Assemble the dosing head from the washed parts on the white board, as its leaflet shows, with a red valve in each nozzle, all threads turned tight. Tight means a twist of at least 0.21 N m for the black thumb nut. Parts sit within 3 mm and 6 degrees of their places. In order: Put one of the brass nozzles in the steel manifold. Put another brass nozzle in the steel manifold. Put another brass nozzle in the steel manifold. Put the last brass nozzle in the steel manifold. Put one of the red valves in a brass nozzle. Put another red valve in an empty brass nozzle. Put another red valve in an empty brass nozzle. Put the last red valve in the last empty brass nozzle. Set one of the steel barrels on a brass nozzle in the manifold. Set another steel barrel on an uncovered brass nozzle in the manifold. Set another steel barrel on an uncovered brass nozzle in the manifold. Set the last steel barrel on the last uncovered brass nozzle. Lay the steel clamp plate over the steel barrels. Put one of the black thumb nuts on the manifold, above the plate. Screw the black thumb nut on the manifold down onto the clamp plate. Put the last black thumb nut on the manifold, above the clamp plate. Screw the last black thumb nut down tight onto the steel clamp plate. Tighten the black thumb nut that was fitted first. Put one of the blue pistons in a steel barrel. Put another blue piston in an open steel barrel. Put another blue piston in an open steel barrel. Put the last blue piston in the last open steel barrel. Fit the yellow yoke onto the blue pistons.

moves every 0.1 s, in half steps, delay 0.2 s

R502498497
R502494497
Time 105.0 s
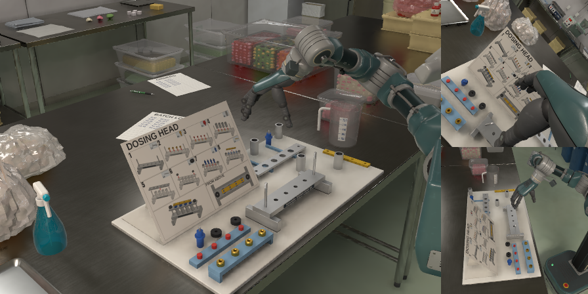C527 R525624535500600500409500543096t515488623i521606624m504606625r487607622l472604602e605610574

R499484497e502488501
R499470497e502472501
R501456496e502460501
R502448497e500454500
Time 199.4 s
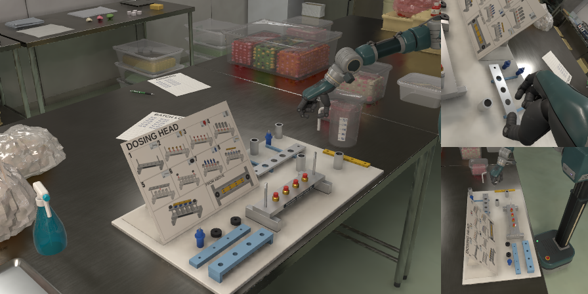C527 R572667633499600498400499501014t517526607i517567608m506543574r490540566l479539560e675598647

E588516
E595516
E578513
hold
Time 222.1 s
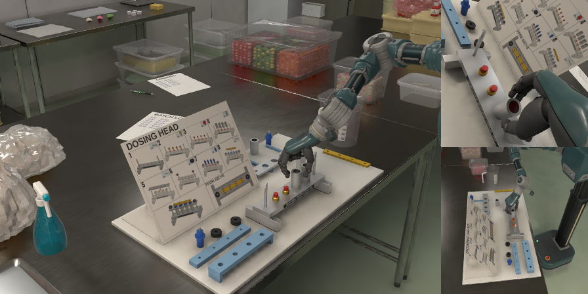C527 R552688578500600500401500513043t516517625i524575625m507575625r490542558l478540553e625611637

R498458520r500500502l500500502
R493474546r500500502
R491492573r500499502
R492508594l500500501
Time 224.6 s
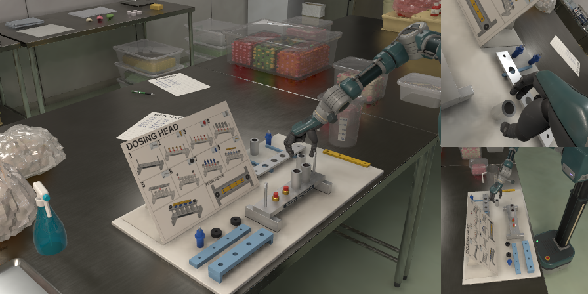C527 R563697628500600500401500513050t515514625i523579626m507578625r490541566l478539559e655606647

R499508498t500504500i500495500m500495500
Rt500504500i500495500m500495500
R501500497t500505500i500494500m500495500
Rt500505500i500494500m500495500
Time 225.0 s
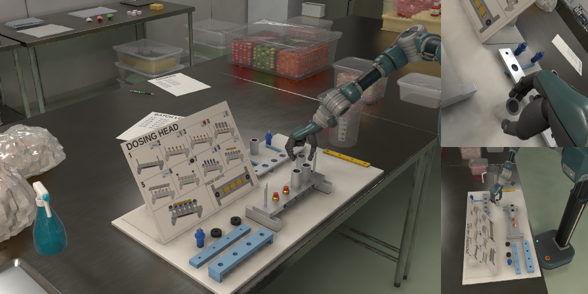C527 R563700628500600500401500513039t515518625i523572626m507572625r490541566l478539559e654608647

Rt500505500i500494500m500495500
Rt500505500i500499500m500495500
Rt500501500m500495500
Rt501506499i500495499m500498499
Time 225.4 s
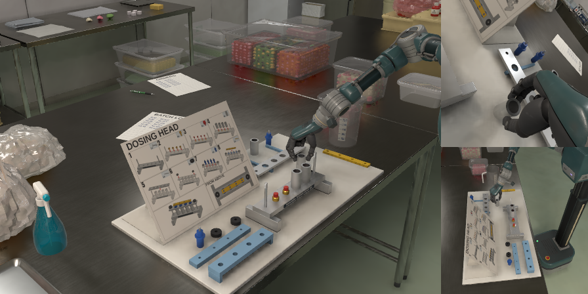C527 R563700628500600500401500513027t515524625i524567626m507566625r490541566l478539559e654608647

Rt501514496i499490497m499494497r500500498l501500498
Rt501517495i499490497m499493496r500500497
Rl501501497
Rt502516496i499490498r500500497
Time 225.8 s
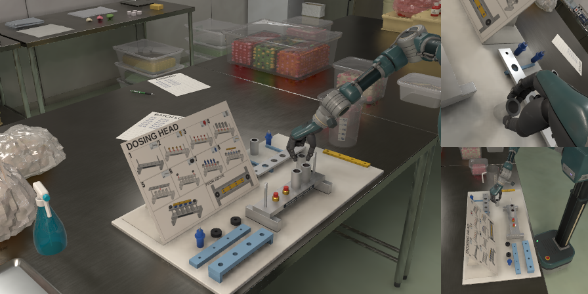C527 R563701628500600500401500513024t515525624i524566626m506564625r490541565l479539558e654608647

R501496497t502517496m500493498r500500497l500500498
R501486497l500500498
R500472496i498489497r500500497l500500498
R487460487m500492497l500501498
R473456474t502518495r500501497l500501498
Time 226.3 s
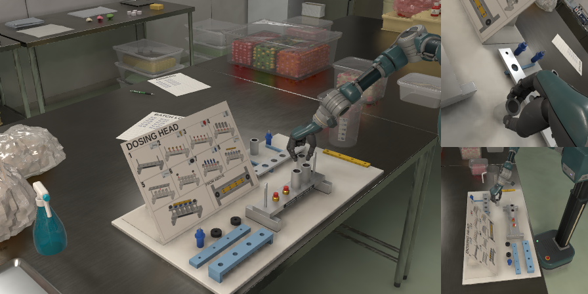C527 R563700628500600500401500513024t515526624i524566626m506564625r490540561l479540555e655608647

R447458455t502520494i498488496m500491496l500501498e446486493
R430464439t502522494i498487496m499490496l500501498e424488488
R419468428502500499500r500501499
R422472421t502522493
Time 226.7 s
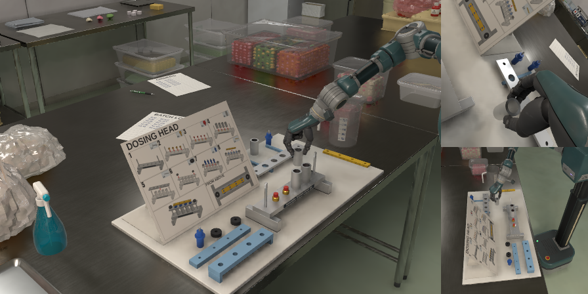C527 R558692623500600500401500513024t515526624i524565626m506563625r490541558l478541553e651605646

R434468414m500491496r499501499
R452468405e427496472
R473468395e437494473
R493468389e447500474
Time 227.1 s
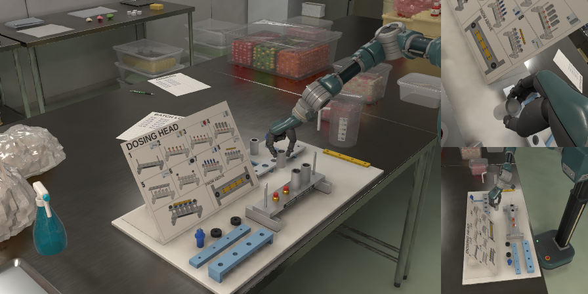C527 R542686608501600500401501513023t514526624i524565626m505563625r490542557l478542551e633604642

R511470388e455502476
R523474392e457500475
R524478401
R522486416
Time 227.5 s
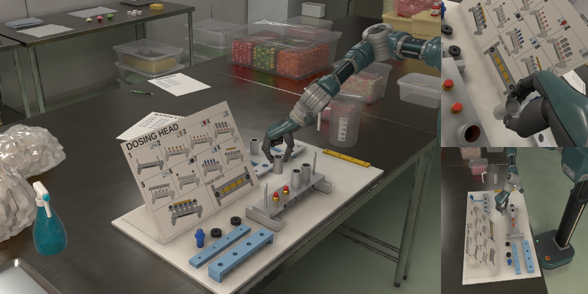C527 R539680586500600500401500514023t515526624i524565626m506563625r490542556l478542551e622604637

R515504444
R510516470
R504514488
hold
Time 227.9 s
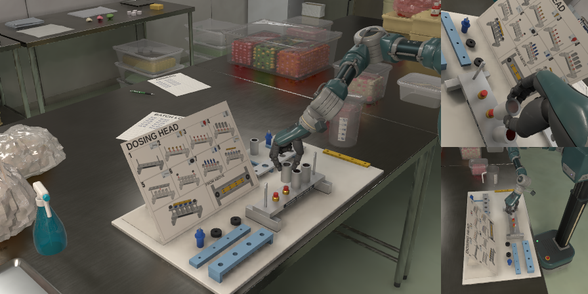C527 R543678570500600500401500513023t515526624i524565626m506563625r490542556l478542551e614605632

hold
hold
R500500500
R500504500
R500508500
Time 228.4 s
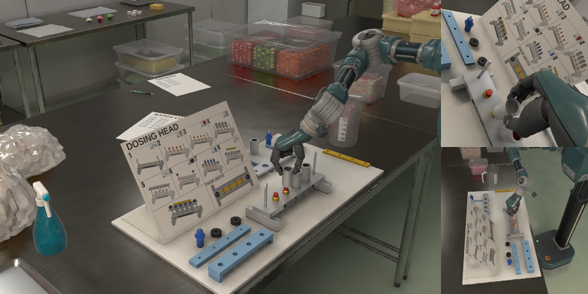C527 R544680568500600500401500513023t515526624i524565626m506563625r490542556l478542551e614607631

R499510498
R501510497
R501510497498500501500
R501510497t503522494i498486496r500501499
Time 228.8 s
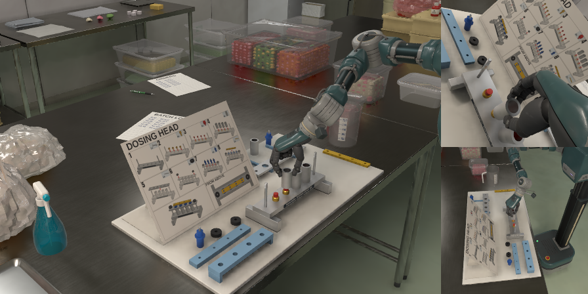C527 R543682569500600500401500513023t515526624i524565626m506563625r490542556l478542551e614608631

R502508499
R501508497
R501508497
R501510497
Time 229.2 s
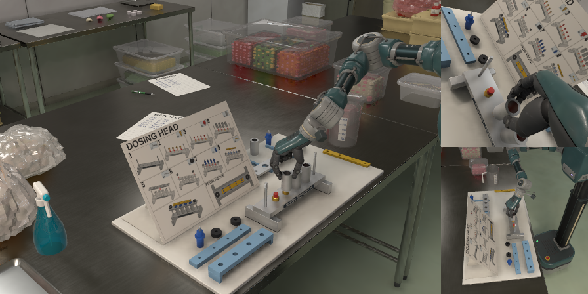C527 R543684569500600499401500513023t515525624i524565626m506563625r490543556l478542551e614609631

R501510497498500501500
R502510496
R502508499
R501506497
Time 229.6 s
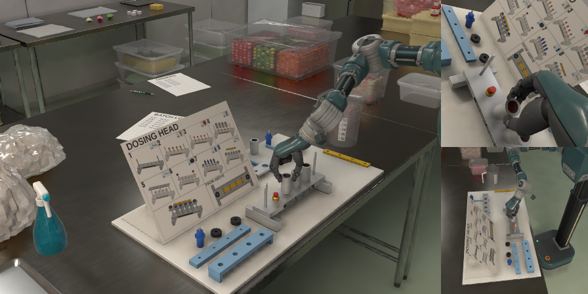C527 R543686569500600498401500513023t515525624i524565626m506563625r490543556l478542551e614611631

R501502497
hold
hold
hold
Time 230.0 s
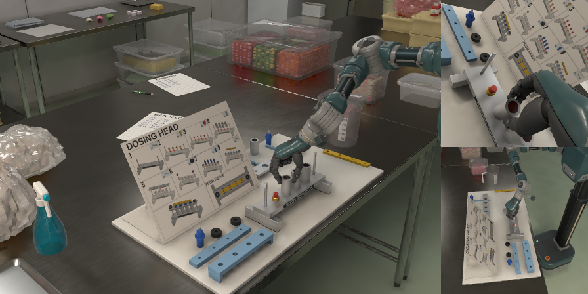C527 R543688569499600498401500513023t515525624i524565626m506563625r490543556l478542551e614612631

R501502497t502512498i498493498m500496499
Rt500499500i500499500m500499500
Ri500501500m500501500
Rt500499500i500502500m500502500
Rt500499500i500502500m500502500
Rt500498500i500503500m500503500
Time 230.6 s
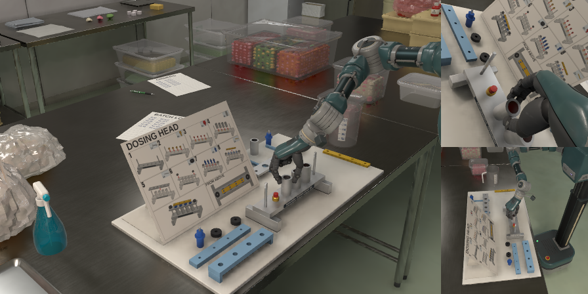C527 R543688569499600498401500513027t514523625i524566626m506564625r490543556l478542551e614612631

Rt501493500i500509500m500509500r500499504l501498502
R501494497t501489500i500513499m500514500l500499503e498490501
R501478497t501487500i500514499m500516500r500498507l501498506e500482504
R500462500t500492500l500499504e502472508
